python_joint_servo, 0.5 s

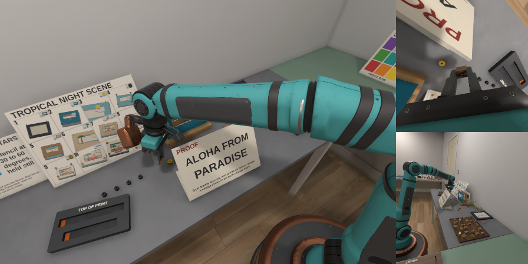R joints -26 9 96 11 74 -14, 656 338 104, -6 17 -98, -61 78 17, 24. Base. Camera 253 432 632, 57 -37 -73, -59 -80 -6
arm.servo_j([-0.460, 0.149, 1.676, 0.184, 1.292, -0.250])
arm.gripper.move(0.024)
base.move(0.000, 0.000, 0.000)

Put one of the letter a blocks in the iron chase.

arm.servo_j([-0.637, 0.294, 1.559, 0.175, 1.339, -0.435])
arm.gripper.move(0.000)
